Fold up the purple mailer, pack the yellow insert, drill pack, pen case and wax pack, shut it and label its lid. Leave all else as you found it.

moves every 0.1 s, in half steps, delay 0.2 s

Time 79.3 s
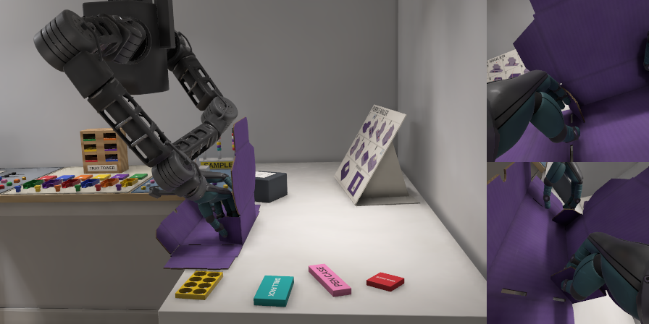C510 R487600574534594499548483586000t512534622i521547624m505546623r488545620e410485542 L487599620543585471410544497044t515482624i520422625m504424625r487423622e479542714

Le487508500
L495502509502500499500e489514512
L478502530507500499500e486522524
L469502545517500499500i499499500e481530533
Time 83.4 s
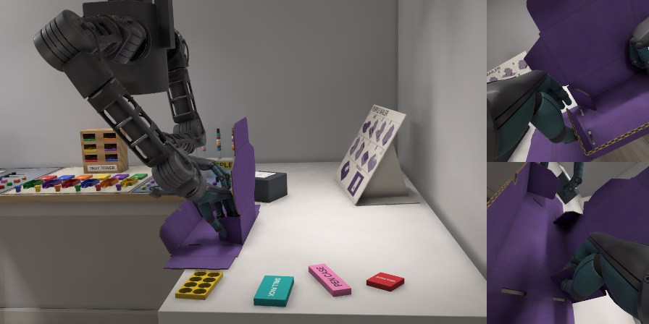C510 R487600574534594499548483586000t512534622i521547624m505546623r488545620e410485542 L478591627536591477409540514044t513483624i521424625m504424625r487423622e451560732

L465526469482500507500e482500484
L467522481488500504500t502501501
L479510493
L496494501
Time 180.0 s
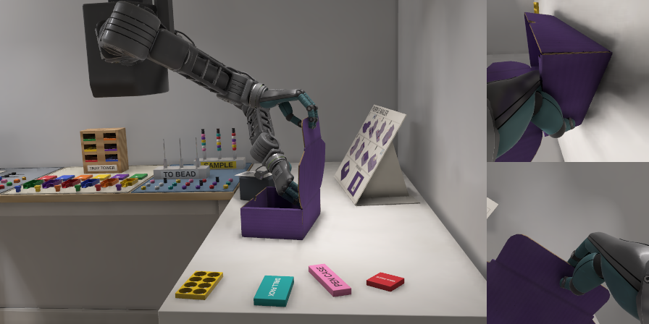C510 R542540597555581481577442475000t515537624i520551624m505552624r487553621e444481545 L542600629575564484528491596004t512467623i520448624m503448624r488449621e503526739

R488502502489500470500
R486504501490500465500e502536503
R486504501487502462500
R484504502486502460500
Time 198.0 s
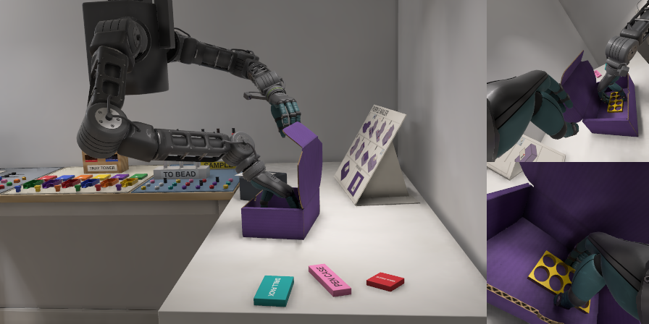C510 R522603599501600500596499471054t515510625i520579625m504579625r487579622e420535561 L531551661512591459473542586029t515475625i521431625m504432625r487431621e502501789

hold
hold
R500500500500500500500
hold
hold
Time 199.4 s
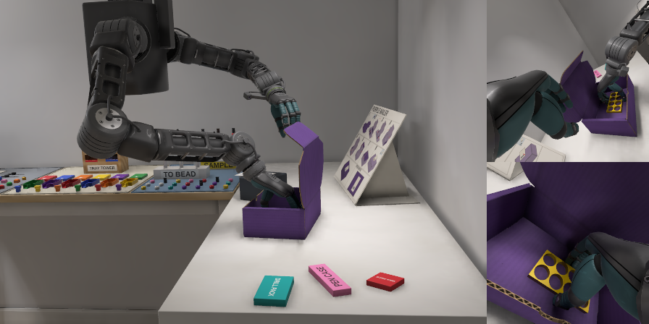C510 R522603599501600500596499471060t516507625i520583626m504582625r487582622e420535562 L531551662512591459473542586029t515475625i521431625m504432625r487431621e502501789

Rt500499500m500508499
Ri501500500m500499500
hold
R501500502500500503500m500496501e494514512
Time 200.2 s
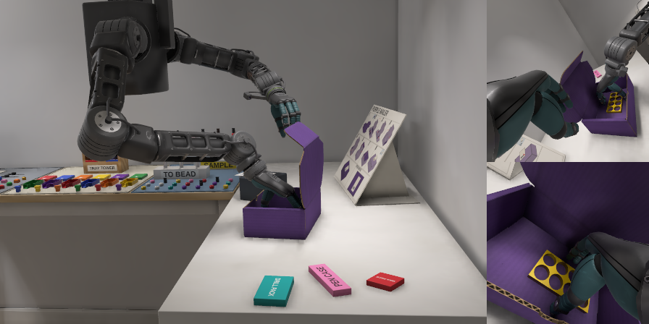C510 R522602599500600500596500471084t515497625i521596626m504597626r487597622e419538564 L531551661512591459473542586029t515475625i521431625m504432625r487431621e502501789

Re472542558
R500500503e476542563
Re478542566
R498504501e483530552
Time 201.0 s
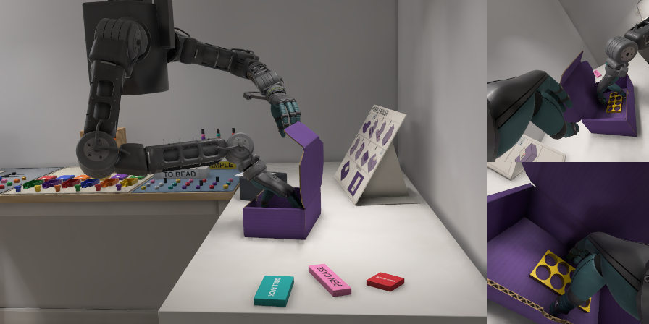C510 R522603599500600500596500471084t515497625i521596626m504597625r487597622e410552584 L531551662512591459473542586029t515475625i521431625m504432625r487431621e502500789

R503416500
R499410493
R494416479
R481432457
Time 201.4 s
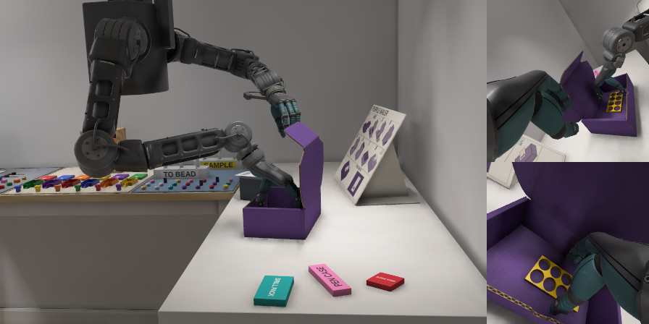C510 R521595599500600499596500471084t515498625i521596626m504597625r487597622e410551582 L531551662512591459473542586029t515475625i521431625m504432625r487431621e502501789

R469448430500498500500
R459462410
R456468400500498500500
R454470398501498502500
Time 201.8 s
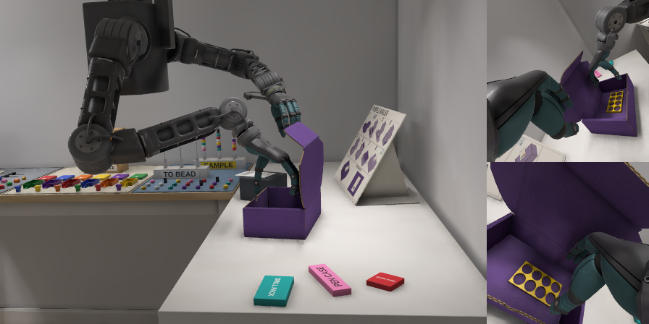C510 R518579591500600499596500472084t515498625i521596626m504597625r487597622e407546575 L531551662512591459473542586029t515475625i521431625m504432625r487431621e502501789

R454470398
R456470397500498500500
R458474396
R468484395500498500500
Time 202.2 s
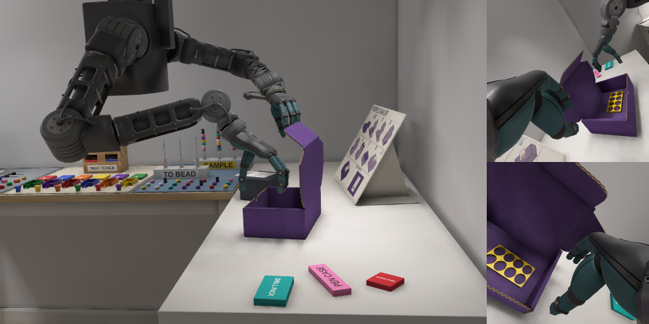C510 R509572571499600500596501473084t515498625i521596626m504597625r487597622e396536568 L531551662512591459473542586029t515475625i521431625m504432625r487431621e502501789

R480498395500498500500
R497516394
R512530393498498501500
R520538394498498501500
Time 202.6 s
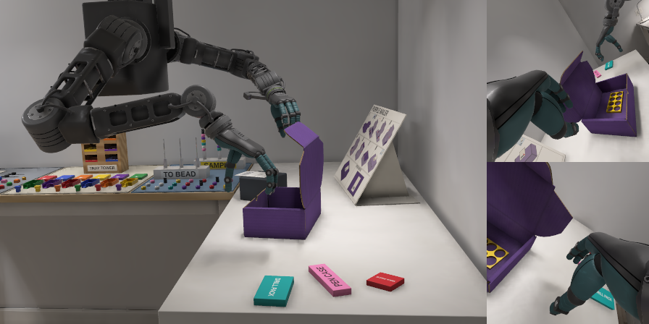C510 R502569551500600500597500475084t515498625i521596626m504597625r487597622e389530565 L531551662512591459473542586029t515475625i521431625m504432625r487431621e502501789

R523540392
R522542393499498498500
R522542393
R523540394
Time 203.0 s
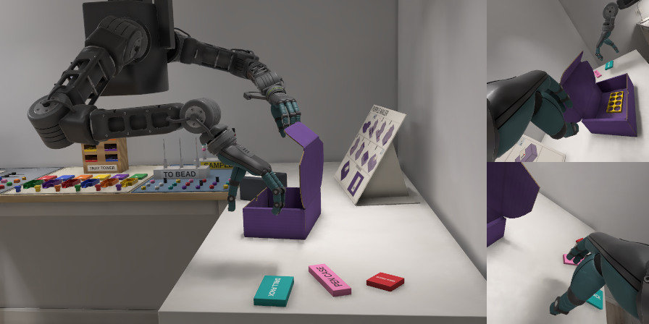C510 R505576529499600500597501476084t515498625i521596626m504597625r487597622e396528560 L531551662512591459473542586029t515475625i521431625m504432625r487431621e502501789

R523540392
R521542401498498501500
R515548416
R511552443
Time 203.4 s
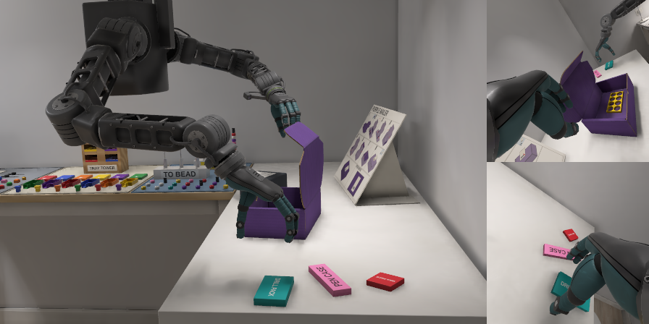C510 R510584508500600500597500477084t515498625i521596626m504597625r487597622e409526556 L531551662512591459473542586029t515475625i521431625m504432625r487431621e502501789

R506558469
R501550489
R499538498
R499520498
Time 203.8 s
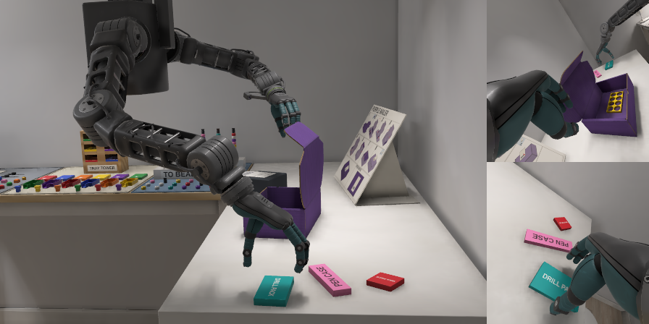C510 R513594495499600500598501478084t515498625i521596626m504597625r487597622e423527556 L531551662512591459473542586029t515475625i521431625m504432625r487431621e502501789

R500510500
hold
hold
hold
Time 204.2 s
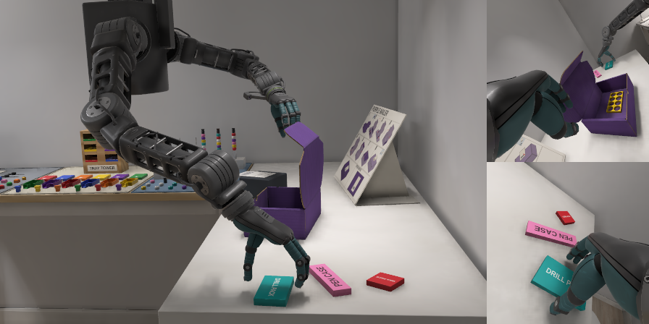C510 R513599495499600500598501478084t515498625i521596626m504597625r487597622e426529557 L531551662512591459473542586029t515475625i521431625m504432625r487431621e502501789

R499510493t500499500i500501500r500499500
R500522487t500504500i500499500m500498500
R502528490t500502499
R502524496t500503500
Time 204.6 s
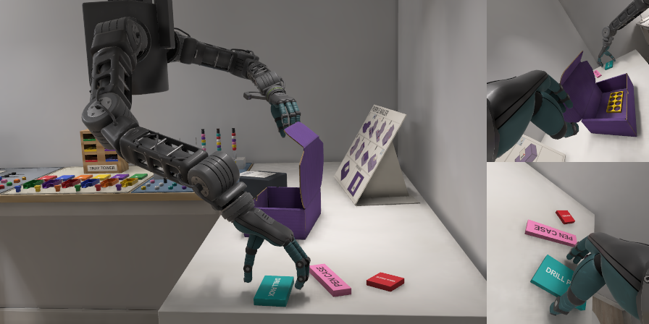C510 R513600494499600500598501478084t515497625i521597626m504596625r487596622e426529557 L531551662512591459473542586029t515475625i521431625m504432625r487431621e502501789

R500514500t499499499r500499500
Rt499499500
Ri500499500
hold
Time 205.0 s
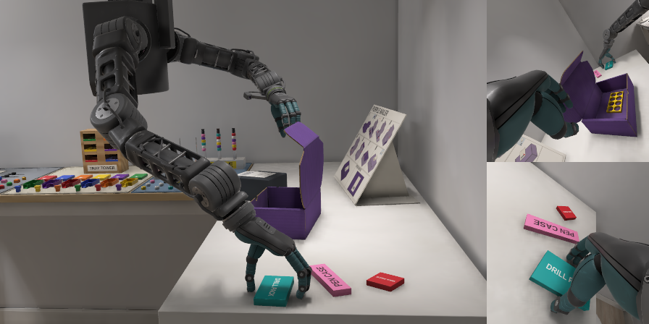C510 R513604493500600500598500478080t515500624i521595626m504594625r487595622e431530558 L531551661512591459473542586029t515475625i521431625m504432625r487431621e502501789

hold
R498494501t500498500i500502500m500503501r500502500
R498484501
R500464500
R499452498
R500456500m500500499
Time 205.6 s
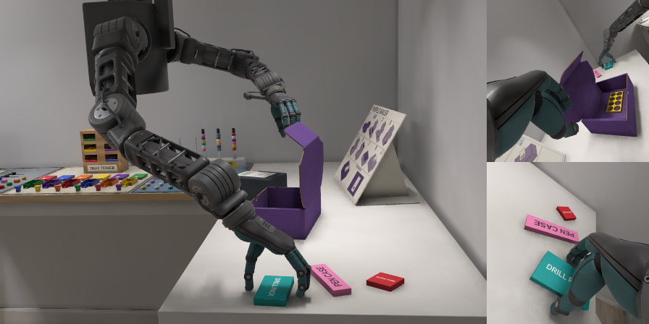C510 R513603493499600499598500478084t515497624i521596626m504597626r487596622e429530558 L531551662512591459473542586029t515475625i521431625m504432625r487431621e502501789

R500470500
R501484502m500499500
hold
hold
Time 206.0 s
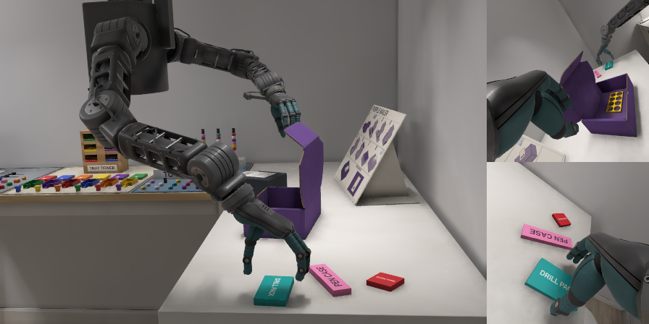C510 R513595493499600499598501478084t515497624i521596626m504597625r487597622e425528556 L531551662512591459473542586029t515475625i521431625m504432625r487431621e502501789

hold
hold
B503500501
B512500502
B526499505
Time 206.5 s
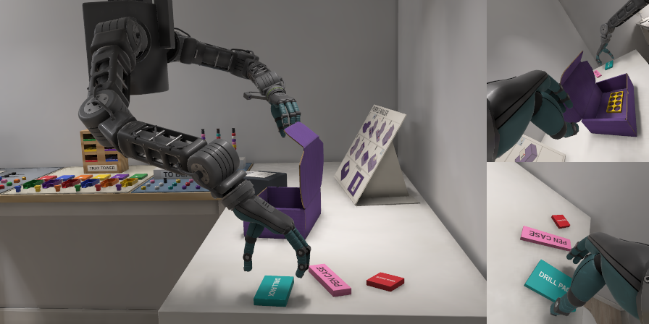C510 R513594493499600500598501478084t515497624i521596626m504596626r487597622e425527556 L531551662512591459473542586029t515475625i521431625m504432625r487431621e502501789

B540499508
B552500510
B561500512
B567498513
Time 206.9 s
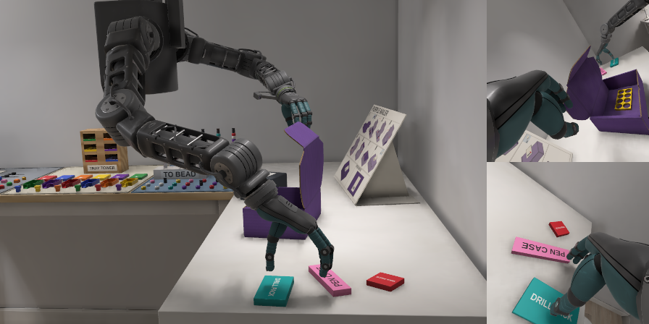C510 R527594493499600499598501480084t515497624i521596626m504596626r487597622e435527555 L542551661513590459471543586029t515475625i521431625m504432625r487431621e509501788

B569497513
B567497513
B562498512
B555497511
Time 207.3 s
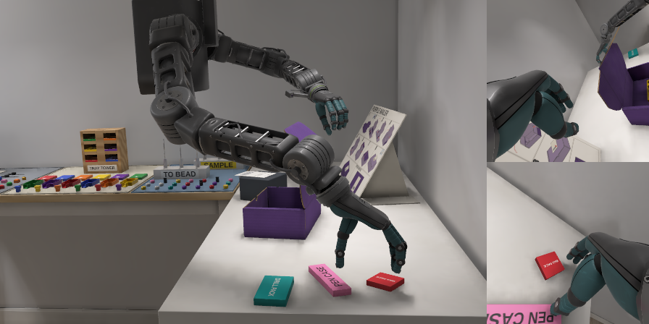C510 R560593493499600499599501483084t515497624i521596626m504596626r487597622e465527551 L570551662514590460468543585029t515475625i521431625m504432625r487431621e531501788

B544497509
B532497507
B517499504
hold
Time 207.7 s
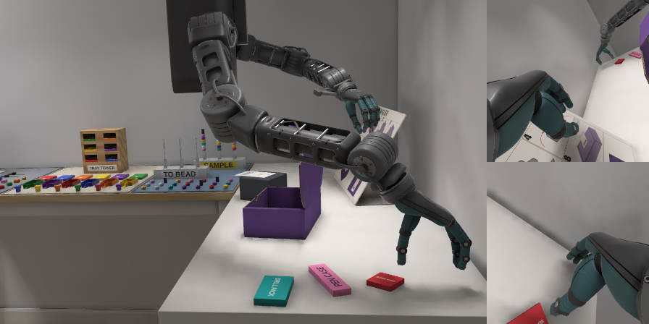C510 R587593493499600499599501486084t515497624i521596626m504596626r487597622e492527549 L592550663515590460466543584029t515475625i521431625m504432625r487431621e550501787

hold
hold
hold
hold
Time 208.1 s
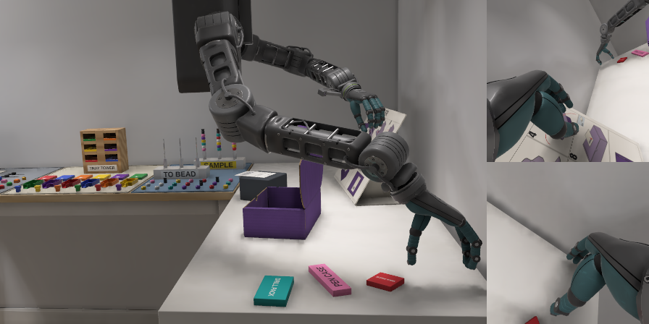C510 R589594494499600499599501487084t515497624i521596626m504596626r487597622e497527549 L593551663515591460465542584029t515475625i521431625m504432625r487431621e554500787

hold
hold
hold
R491500495
R476500486
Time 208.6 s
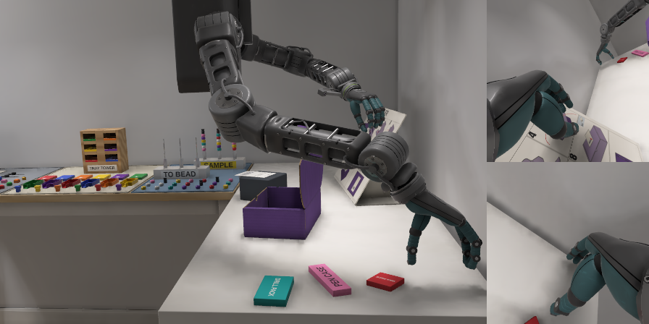C510 R590594494499600499599501487084t515497624i521596626m504596626r487597622e497527549 L594551663515591460466542584029t515475625i521431625m504432625r487431621e554501787

R454498475
R437498466
R426498459
R421500456
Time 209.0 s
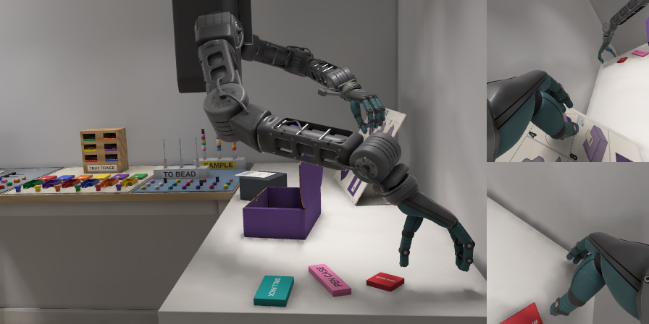C510 R585594491499600499599501487084t515497624i521596626m504596626r487597622e494527548 L594551663515591460465542584029t515475625i521431625m504432625r487431621e554501787

R420498454
R417498454
R417500454500502500500
R418502455500508500500
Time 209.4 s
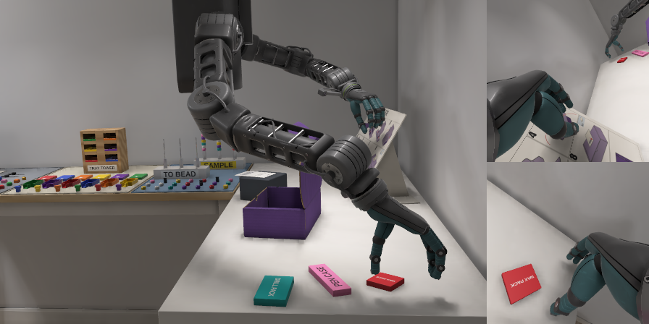C510 R570593483499600499599500487084t515497624i521596626m504596626r487597622e486525546 L594551663515591460466542584029t515475625i521431625m504432625r487431621e554501787

R419506457500516500500
R418510455500522500500
R418514455500528500500
R420512454500532500500
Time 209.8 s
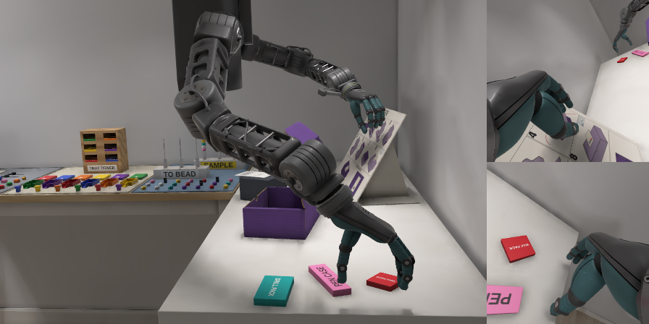C510 R551594473500600499598500480084t515497624i521596626m504596626r487597622e479524546 L594551663515591460466542584029t515475625i521431625m504432625r487431621e554501787

R420514454500532500500
R420514454500532500500
R423514459500532500500
R430512461498530501500
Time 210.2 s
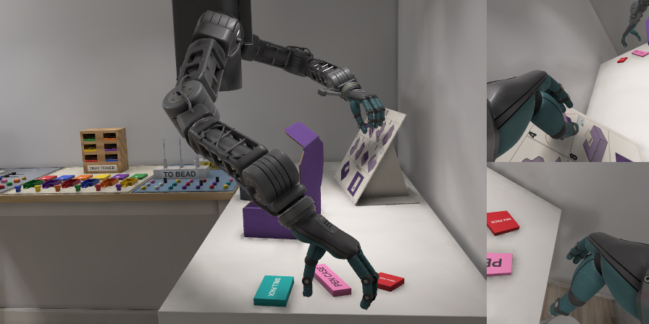C510 R535596464500600500591500460084t515497624i521596626m504596626r487597622e473524547 L594551663515591460466542584029t515475625i521431625m504432625r487431621e554501787

R446508471498522501500
R465504479500514500500
R483502491500506500500
hold
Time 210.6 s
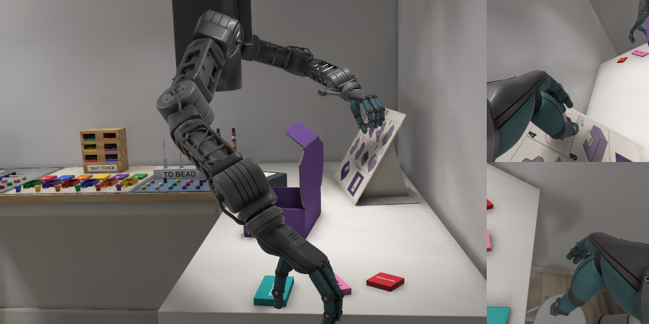C510 R522599457500600500583500444084t515497624i521596626m504596626r487597622e470524547 L594551663515591460466542584029t515475625i521431625m504432625r487431621e554501787

R500500500
hold
R502500499
hold
hold
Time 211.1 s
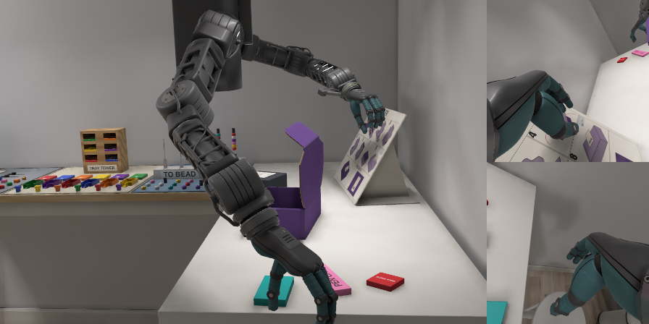C510 R521599456500600500582500442084t515497624i521596626m504596626r487597622e469524547 L594551663515591460465542584029t515475625i521431625m504432625r487431621e554501787

R500490500
R500480500e482488497
R500474500
R500476500
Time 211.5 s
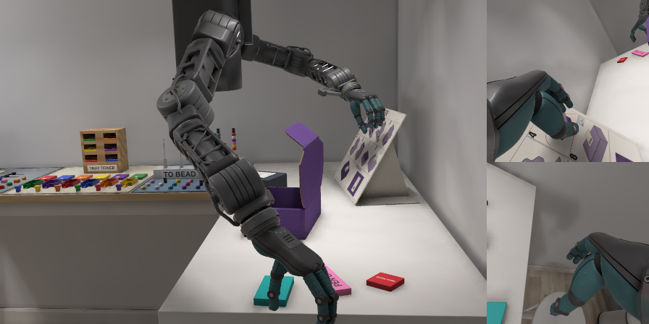C510 R521599456500600500582500442084t515497624i521596626m504596626r487597622e469524547 L594551663515591460465542584029t515475625i521431625m504432625r487431621e554501787

R500484500
hold
hold
hold
